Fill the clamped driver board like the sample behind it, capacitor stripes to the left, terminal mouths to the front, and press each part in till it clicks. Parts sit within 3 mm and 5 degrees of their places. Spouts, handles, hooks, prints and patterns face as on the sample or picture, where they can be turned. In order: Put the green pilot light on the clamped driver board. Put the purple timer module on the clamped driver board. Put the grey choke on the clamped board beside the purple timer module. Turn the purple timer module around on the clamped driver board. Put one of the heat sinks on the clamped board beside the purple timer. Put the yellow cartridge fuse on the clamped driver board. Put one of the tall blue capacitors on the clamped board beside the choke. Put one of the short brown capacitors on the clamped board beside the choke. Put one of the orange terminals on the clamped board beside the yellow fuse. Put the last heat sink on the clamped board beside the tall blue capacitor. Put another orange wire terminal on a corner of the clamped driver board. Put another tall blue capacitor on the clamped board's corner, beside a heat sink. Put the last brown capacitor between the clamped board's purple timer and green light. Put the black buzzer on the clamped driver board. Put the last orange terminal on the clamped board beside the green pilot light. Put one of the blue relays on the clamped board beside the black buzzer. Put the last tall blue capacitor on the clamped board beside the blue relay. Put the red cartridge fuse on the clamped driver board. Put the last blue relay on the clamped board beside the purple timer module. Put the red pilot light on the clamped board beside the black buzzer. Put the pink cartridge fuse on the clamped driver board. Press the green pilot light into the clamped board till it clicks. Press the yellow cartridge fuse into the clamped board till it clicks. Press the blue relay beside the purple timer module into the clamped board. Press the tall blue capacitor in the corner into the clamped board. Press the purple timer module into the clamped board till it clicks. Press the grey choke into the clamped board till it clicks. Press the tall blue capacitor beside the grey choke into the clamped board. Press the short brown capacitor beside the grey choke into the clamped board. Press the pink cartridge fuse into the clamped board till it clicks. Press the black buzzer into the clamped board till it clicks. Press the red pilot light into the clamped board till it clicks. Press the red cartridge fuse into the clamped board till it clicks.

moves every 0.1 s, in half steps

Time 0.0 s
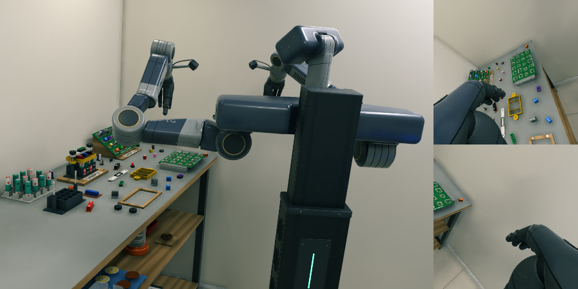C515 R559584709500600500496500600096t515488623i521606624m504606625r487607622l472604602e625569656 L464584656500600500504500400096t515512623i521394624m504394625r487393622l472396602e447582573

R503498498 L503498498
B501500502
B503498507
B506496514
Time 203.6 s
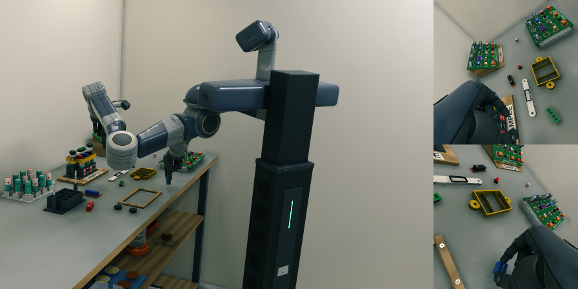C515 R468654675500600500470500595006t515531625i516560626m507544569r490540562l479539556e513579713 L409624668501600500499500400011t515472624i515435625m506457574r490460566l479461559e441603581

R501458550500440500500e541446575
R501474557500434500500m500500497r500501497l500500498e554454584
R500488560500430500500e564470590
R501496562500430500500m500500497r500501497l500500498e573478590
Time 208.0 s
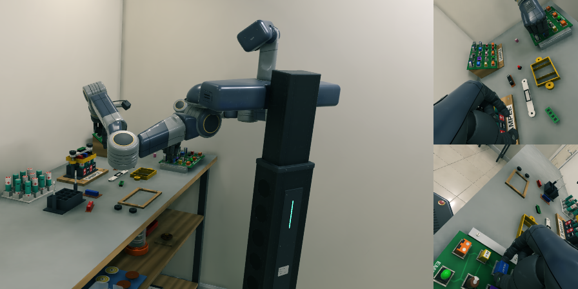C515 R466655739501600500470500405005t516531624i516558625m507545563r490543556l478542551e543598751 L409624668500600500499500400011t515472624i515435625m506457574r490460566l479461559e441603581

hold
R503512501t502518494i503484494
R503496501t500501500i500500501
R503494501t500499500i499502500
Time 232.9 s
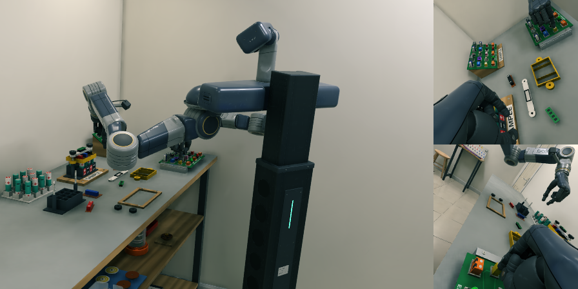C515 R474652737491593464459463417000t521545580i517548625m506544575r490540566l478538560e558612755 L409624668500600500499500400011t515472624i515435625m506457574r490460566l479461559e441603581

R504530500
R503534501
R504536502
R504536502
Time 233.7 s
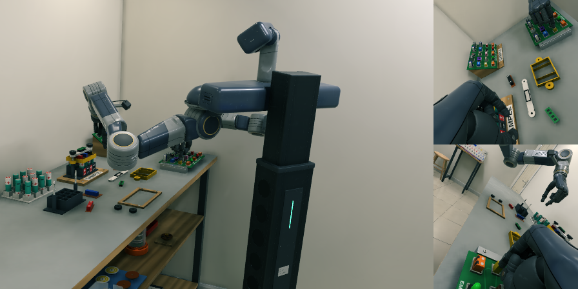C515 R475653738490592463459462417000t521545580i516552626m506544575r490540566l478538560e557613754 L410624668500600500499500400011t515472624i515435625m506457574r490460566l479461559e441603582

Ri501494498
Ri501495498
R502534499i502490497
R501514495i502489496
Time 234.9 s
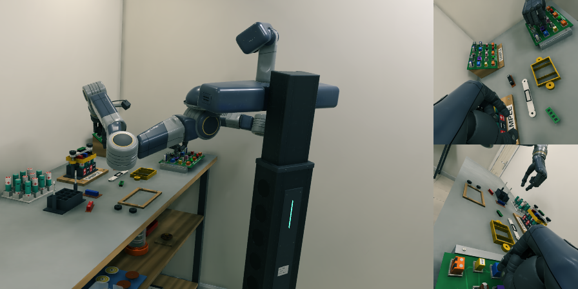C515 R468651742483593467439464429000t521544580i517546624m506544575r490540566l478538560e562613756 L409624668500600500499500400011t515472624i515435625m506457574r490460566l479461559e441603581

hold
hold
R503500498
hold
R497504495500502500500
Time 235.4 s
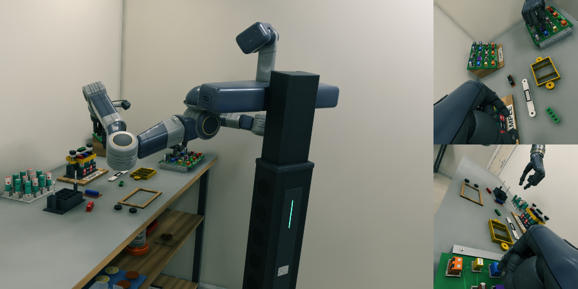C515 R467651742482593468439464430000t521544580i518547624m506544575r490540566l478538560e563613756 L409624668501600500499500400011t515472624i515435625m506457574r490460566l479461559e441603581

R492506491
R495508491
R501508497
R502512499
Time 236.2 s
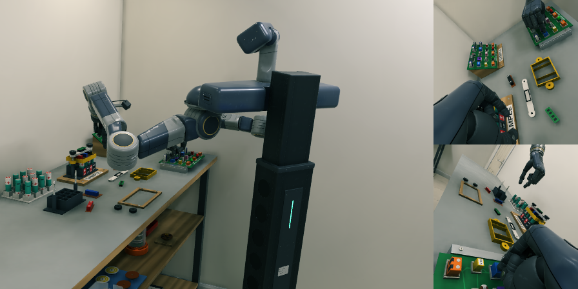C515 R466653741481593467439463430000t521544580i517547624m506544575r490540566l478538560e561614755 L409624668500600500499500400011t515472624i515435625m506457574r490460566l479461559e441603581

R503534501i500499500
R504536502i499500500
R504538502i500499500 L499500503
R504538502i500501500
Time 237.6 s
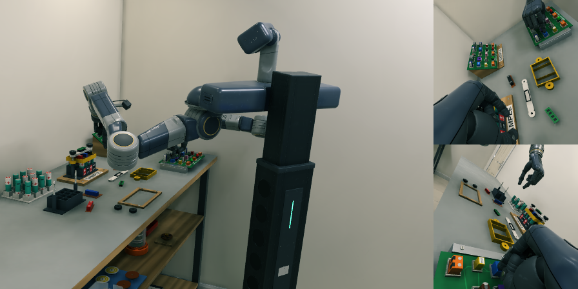C515 R467653741480592466439461431000t521544580i517548625m506544575r490540566l478538560e561614755 L410623668500600500499500400011t515472624i515435625m506457574r490460566l479461559e441603582

R498552497i500497499
R498554497i500499500
hold
R503554501
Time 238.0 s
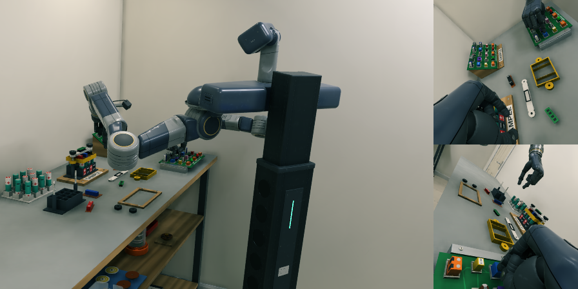C515 R466653741480592466439461431000t521544580i518546624m506544575r490540566l478538560e561614755 L410623668500600500499500400011t515472624i515435625m506457574r490460566l479461559e441603582

R504554502
R505554504i499500500
Ri499500500
R505554504
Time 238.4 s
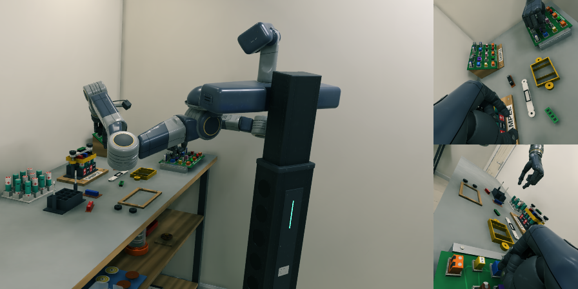C515 R467653741480592466439461431000t521544580i517549625m506544575r490540566l478538560e561615755 L410623667500600500499500400011t515472624i515435625m506457574r490460566l479461559e441603582

hold
hold
hold
R499554498i500497499
R496554498i500496499
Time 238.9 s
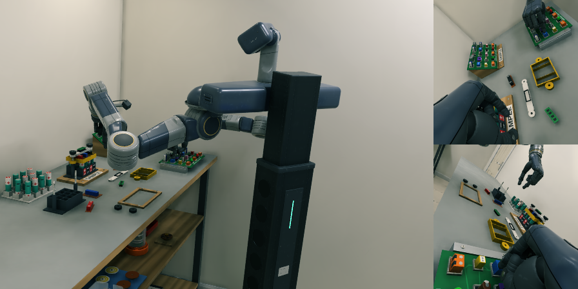C515 R467653741480592466439461431000t521544580i517550625m506544575r490540566l478538560e562615755 L410623667500600500499500400011t515472624i515435625m506457574r490460566l479461559e441603582

R495556496
R498558497
R498560497i500498499
R498560497
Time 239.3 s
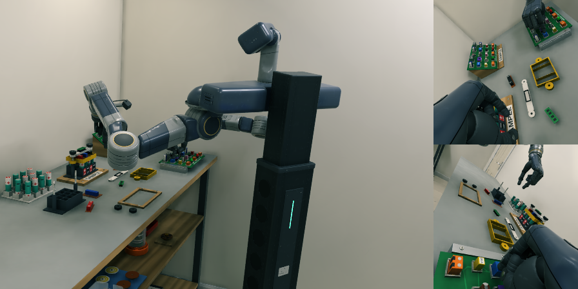C515 R466653741479592466439461431000t521544580i517548624m506544575r490540566l478538560e561615755 L410623668500600500499500400011t515472624i515435625m506457574r490460566l479461559e441603582

R499562498i500497499
R503562501i500496498
R504562502
R505562504i500498499
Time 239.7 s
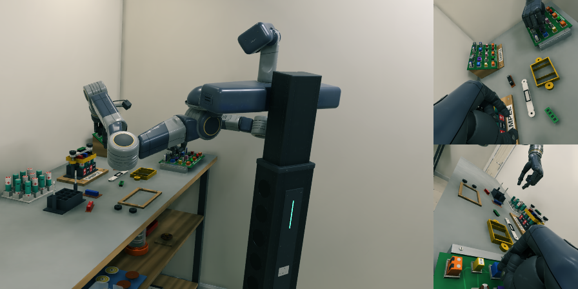C515 R466653741479592466439461431000t521544580i517548624m506544575r490540566l478538560e561615755 L410623667500600500499500400011t515472624i515435625m506457574r490460566l479461559e441603582

R506562506i500497499
R506562506i501496499
Ri500496499
Ri501494498
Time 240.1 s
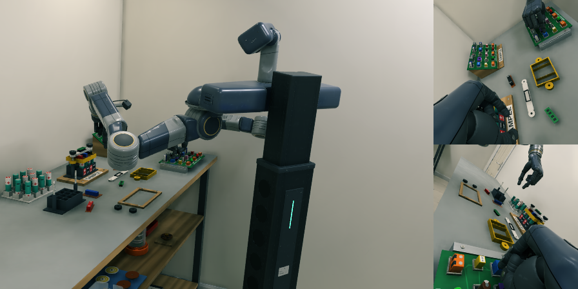C515 R467653742479592465439460431000t521544580i517551625m506544575r490540566l478538560e561615755 L410623667500600500499500400011t515472624i515435625m506457574r490460566l479461559e441603582

Ri500495498
hold
R501554502i501495498
R499526498
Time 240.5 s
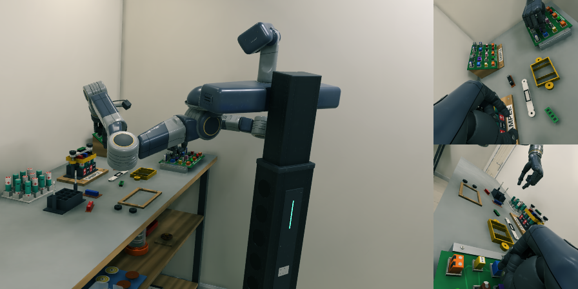C515 R467653741480592466439460431000t521544580i517549625m506544575r490540566l478538560e561615755 L410623667500600500499500400011t515472624i515435625m506457574r490460566l479461559e441603582

R496494498e499484505
R495482499e497478506
R491474501i500497499
R480476502i499503501
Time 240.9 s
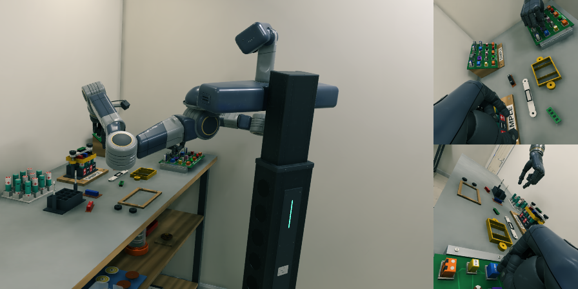C515 R465650742483593468438464430000t521544580i518544623m506544575r490540566l478538560e560612756 L409624668501600500499500400011t515472624i515435625m506457574r490460566l479461559e441603582

R468480509
R470490508i500502501
R481498507
R493500504i500502501
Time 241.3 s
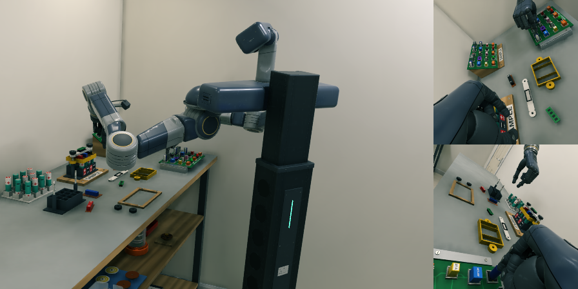C515 R458648743483593468438464430000t521544580i518547624m506544575r490540566l478538560e553609754 L409624668501600500499500400011t515472624i515435625m506457574r490460566l479461559e441603581

hold
hold
R503500498
hold
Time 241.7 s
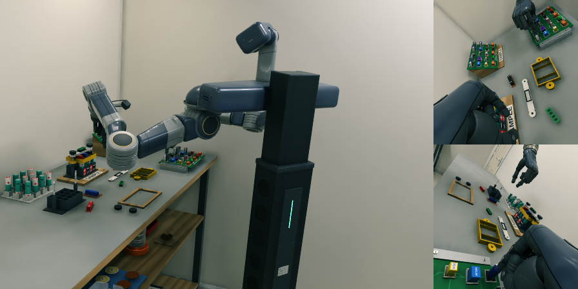C515 R458648743482593468438464430000t521544580i518547624m506544575r490540566l478538560e552608754 L409624668500600500499500400011t515472624i515435625m506457574r490460566l479461559e441603581

R501504497500498500500
R499508498
R499508498
R502510499
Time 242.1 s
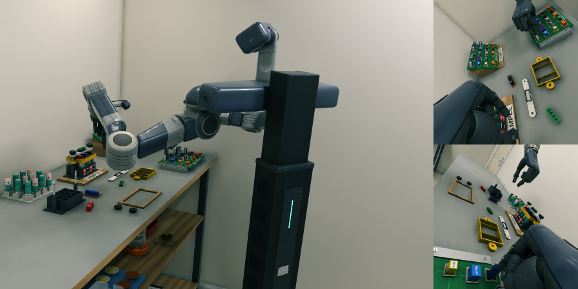C515 R458649743483593468439464429000t521544580i518547624m506544575r490540566l478538560e551609753 L409624668501600500499500400011t515472624i515435625m506457574r490460566l479461559e441603581

R502512499
R502516499
R503522498
R504528500i499501500
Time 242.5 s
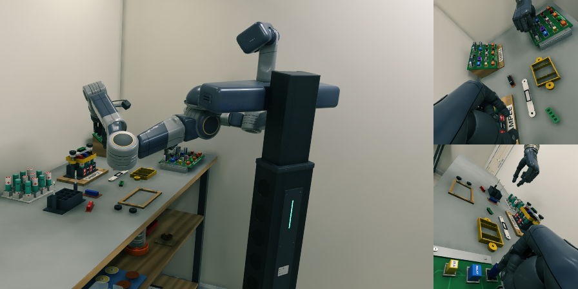C515 R457650743482593467439463430000t521544580i518548625m506544575r490540566l478538560e550609752 L409624668500600500499500400011t515472624i515435625m506457574r490460566l479461559e441603581

R503532501
R503534501i499501500
R504534502i500501500
R505536504
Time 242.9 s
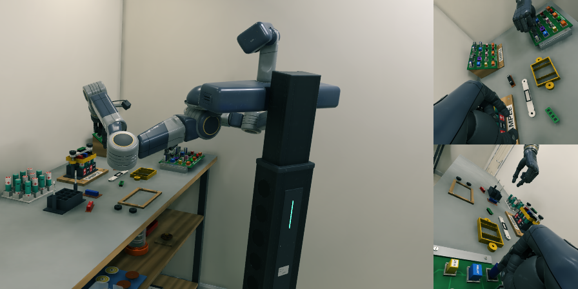C515 R457650743481592467439462430000t521544580i517547624m506544575r490540566l478538560e550610752 L409624668500600500499500400011t515472624i515435625m506457574r490460566l479461559e441603582

R506538503
R507538505i499501500
hold
Ri499501500
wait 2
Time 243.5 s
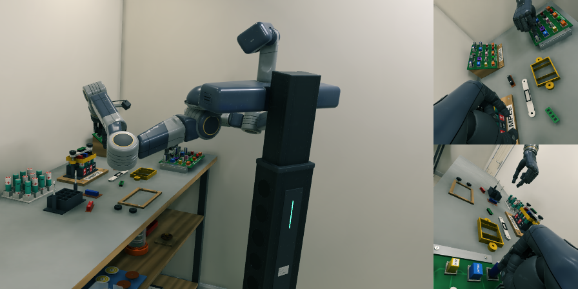C515 R458650743481592466440462430000t521544580i517548625m506544575r490540566l478538560e550610752 L409624668500600500499500400011t515472624i515435625m506457574r490460566l479461559e441603582

R502516499
R502496499i499501500
R509492504e512490509
R523492512
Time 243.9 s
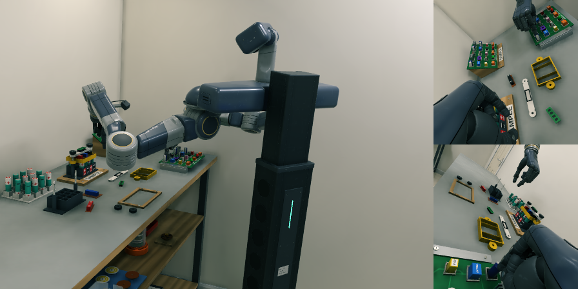C515 R458650744483593468439464430000t521544580i517547624m506544575r490540566l478538560e551609753 L409624668501600500499500400011t515472624i515435625m506457574r490460566l479461559e441603582

R548496523
R563500533i500501500
R551512528
R528520516i500501500
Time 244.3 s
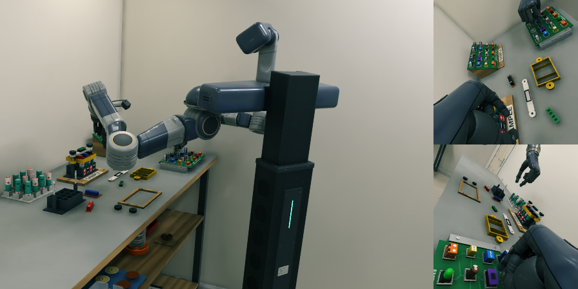C515 R468650750482593468439464430000t521544580i518546624m506544575r490540566l478538560e560611756 L409623668500600500499500400011t515472624i515435625m506457574r490460566l479461559e441603581

R510514506i500501500
hold
Ri500501500
hold
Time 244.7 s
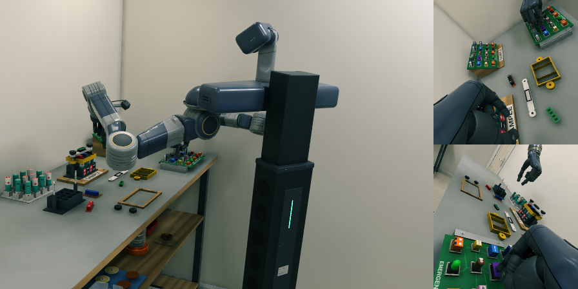C515 R469652751483593468439464429000t521544580i518545624m506544575r490540566l478538560e560612756 L409624668501600500499500400011t515472624i515435625m506457574r490460566l479461559e441603581

Ri500501500
R502502499500502500500
R499506498
R501508497
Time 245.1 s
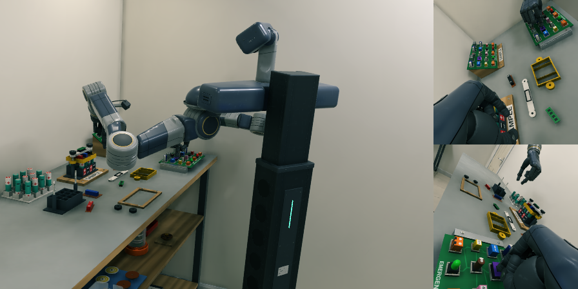C515 R469653751483593468438464430000t521544580i518545624m506544575r490540566l478538560e561612756 L409624668501600500499500400011t515472624i515435625m506457574r490460566l479461559e441603581

R501508497i500501500
R502510499
R503514498
R504520500e496502498
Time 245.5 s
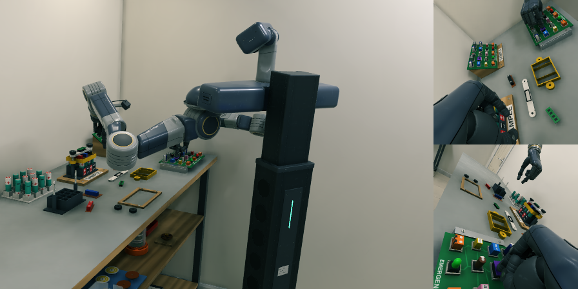C515 R469654750482593468438464430000t521544580i518545623m506544575r490540566l478538560e560613755 L409624668500600500499500400011t515472624i515435625m506457574r490460566l479461559e441603581

R504526500
R503530501i499501501
R503532501i499502501
R503534501i499504501
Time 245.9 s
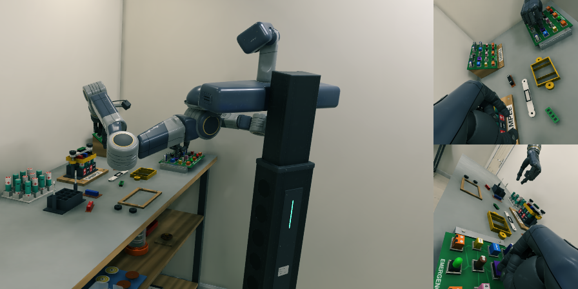C515 R469654750481593467439463430000t521544580i517546624m506544575r490540566l478538560e560612755 L409624668500600500499500400011t515472624i515435625m506457574r490460566l479461559e441603582

R504536502i499504501
R504538502
R504538502i499504501
R504538502i499505502
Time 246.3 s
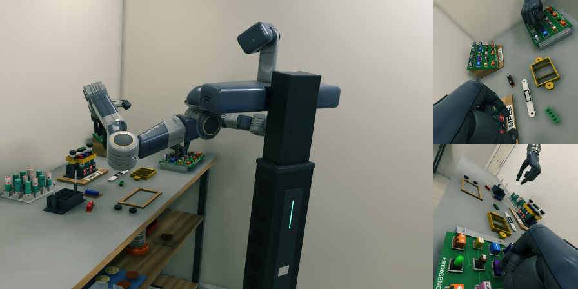C515 R470654751481592467439462430000t521544580i517549625m506544575r490540566l478538560e560612755 L410624668500600500499500400011t515472624i515435625m506457574r490460566l479461559e441603582

Ri498505502
hold
Ri499500500
R498532497i500498499
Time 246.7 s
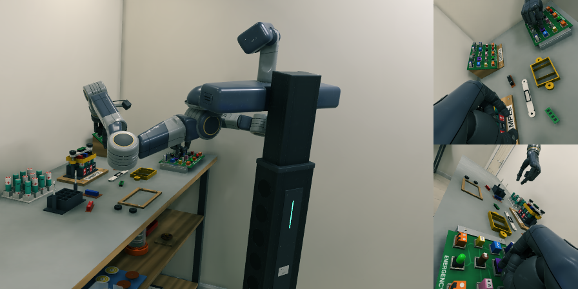C515 R470654751481592466439462431000t521544580i517551626m506544575r490540566l478538560e560613755 L410624668500600500499500400011t515472624i515435625m506457574r490460566l479461559e441603582

R494512494i500497499
R494494494
R495482496502502499500i500497499
R500474500500506500500i499500500
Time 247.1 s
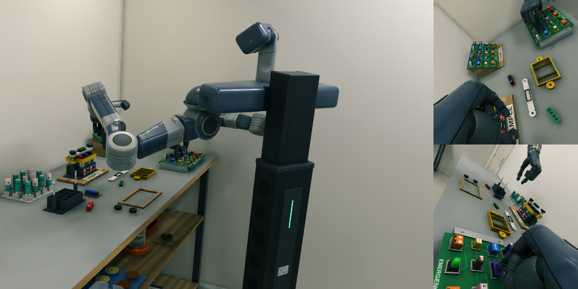C515 R468653751482593467438464430000t521544580i517548624m506544575r490540566l478538560e560612756 L409624668501600500499500400011t515472624i515435625m506457574r490460566l479461559e441603581

R502474511500518500500i500499500e527492510
R499480522501532502500i500500501e542496513
R493490532501544502500
R490498538500550500500
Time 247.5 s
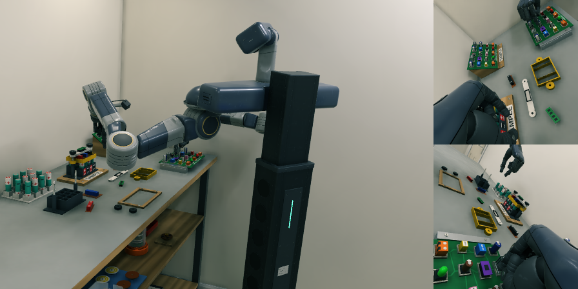C515 R467649755476593473424464445000t521544580i517547624m506544575r490540566l478538560e568612758 L409624668500600500499500400011t515472624i515435625m506457574r490460566l479461559e441603581

R491504536500548500500i500499500
R494506526500538500500i500498500
R497512515500522500500i500499500
R500516507501510502500i500501500
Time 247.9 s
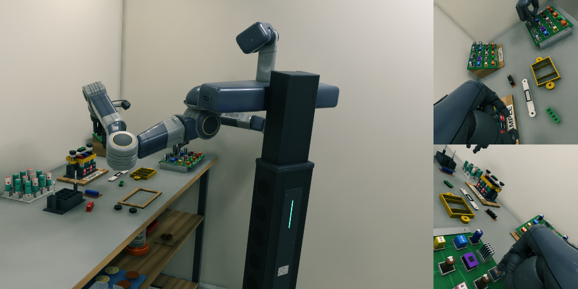C515 R465650762469593480412464468000t521544580i517547624m506544575r490540566l478538560e575614758 L409624668501600500499500400011t515472624i515435625m506457574r490460566l479461559e441603581

R501510502501504502500
hold
hold
R499504498i500502501
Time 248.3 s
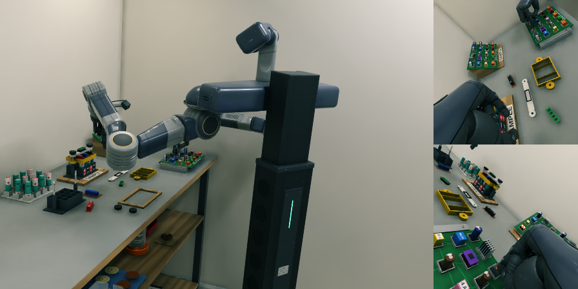C515 R465652762468593481412464470000t521544580i518546624m506544575r490540566l478538560e576615758 L409624668501600500499500400011t515472624i515435625m506457574r490460566l479461559e441603581

R494508497
R495508499
R499508498e494496501
R502512499e498498501
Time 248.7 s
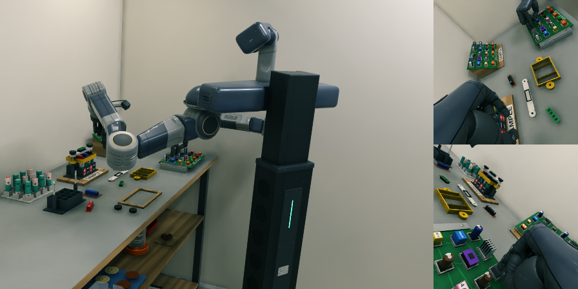C515 R463654762468593481412464470000t521544580i518548625m506544575r490540566l478538560e574615758 L409624668501600500499500400011t515472624i515435625m506457574r490460566l479461559e441603581

R504514500e496506498
R504520500501500497500i499500500
R503526501
R503530501
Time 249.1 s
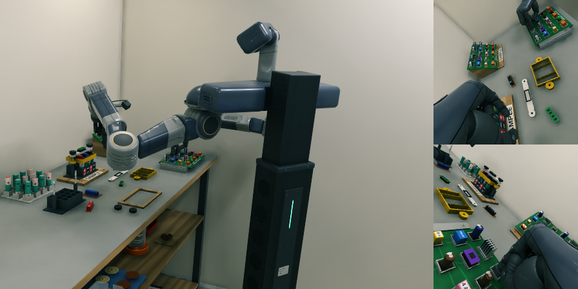C515 R463654762468593480412463470000t521544580i517548625m506544575r490540566l478538560e574616757 L409624668500600500499500400011t515472624i515435625m506457574r490460566l479461559e441603581

R504534502
R505536501
R505538501
R506538503
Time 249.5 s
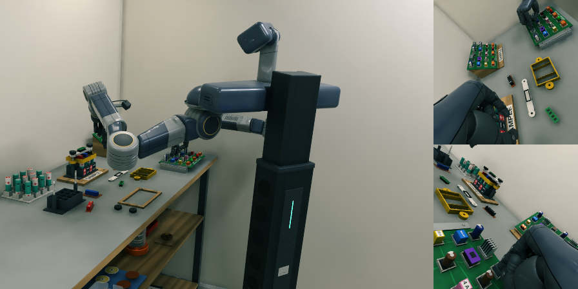C515 R464654762467592480412462470000t521544580i517550625m506544575r490540566l478538560e574616757 L410624668500600500499500400011t515472624i515435625m506457574r490460566l479461559e441603582

R506538503i500498499
hold
R504538502i501495499
Ri500496499
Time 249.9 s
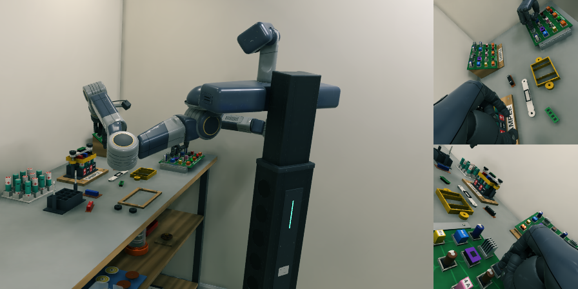C515 R464654762467592480412462470000t521544580i517551626m506544575r490540566l478538560e575617757 L410624668500600500499500400011t515472624i515435625m506457574r490460566l479461559e441603582

hold
R501534502i501494498
R500514500i501494498
R498494501i501493498
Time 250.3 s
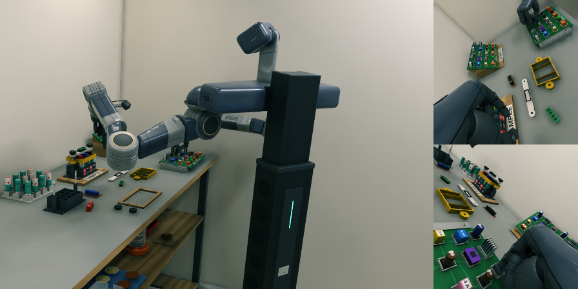C515 R464654762468593480412463470000t521544580i517550625m506544575r490540566l478538560e575616757 L409624668500600500499500400011t515472624i515435625m506457574r490460566l479461559e441603582

R500480504501504497500
R506468510500512500500i501495498e518476511
R520468526501524502500i500501500e537476511
R528474539501534502500i500501500e547480510
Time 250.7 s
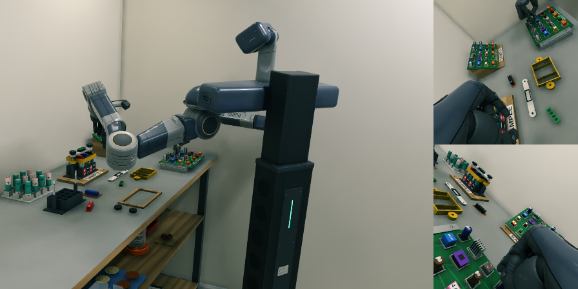C515 R466649767466593485409464482000t521544580i518545623m506544575r490540566l478538560e579612759 L409624668501600500499500400011t515472624i515435625m506457574r490460566l479461559e441603581

R526486536500530500500e538488506
R516496523500520500500i500502501
R506500510500510500500
hold
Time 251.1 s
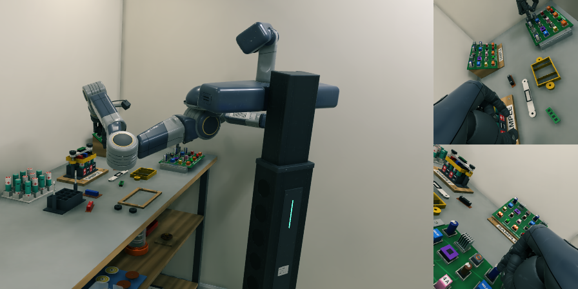C515 R468647771465593489407464494000t521544580i518546624m506544575r490540566l478538560e585610760 L409624668501600500499500400011t515472624i515435625m506457574r490460566l479461559e441603581

Ri499502501
hold
R503500501
R497502502
R490506503500502500500
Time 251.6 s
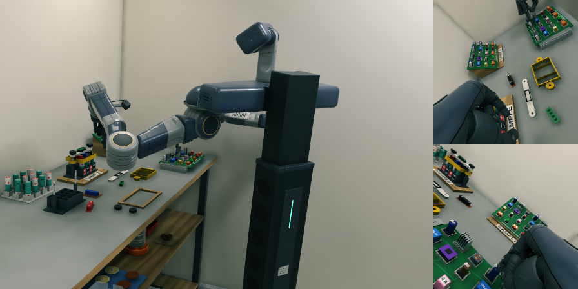C515 R467648772465593489407464494000t521544580i517547624m506544575r490540566l478538560e584610760 L409624668500600500499500400011t515472624i515435625m506457574r490460566l479461559e441603581

R494508501
R500508500
R503510501
R503514501
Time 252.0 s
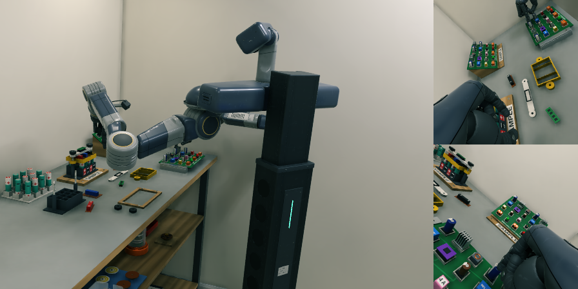C515 R466649772464593490407464495000t521544580i517547624m506544575r490540566l478538560e583611760 L409624668500600500499500400011t515472624i515435625m506457574r490460566l479461559e441603581

R504520500
R504524500
R503528501i500501500
R504532500
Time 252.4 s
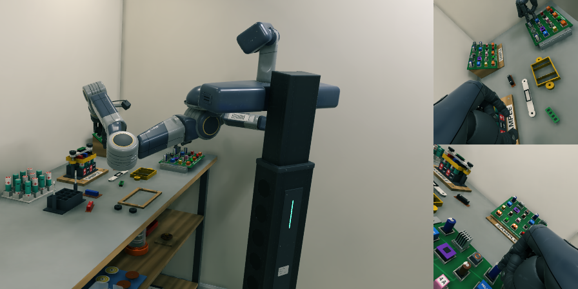C515 R466650772463592490408462495000t521544580i517549625m506544575r490540566l478538560e583613759 L409624668500600500499500400011t515472624i515435625m506457574r490460566l479461559e441603581

R506532499
R506534499i500501501
R506534499
R509536499i500499500
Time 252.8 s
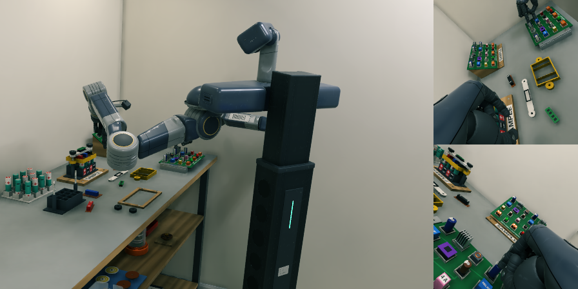C515 R467650772462592490408462495000t521544580i517552626m506544575r490540566l478538560e583614759 L410624668500600500499500400011t515472624i515435625m506457574r490460566l479461559e441603582

Ri500498499
Ri500498499
Ri500497499
Ri500495499
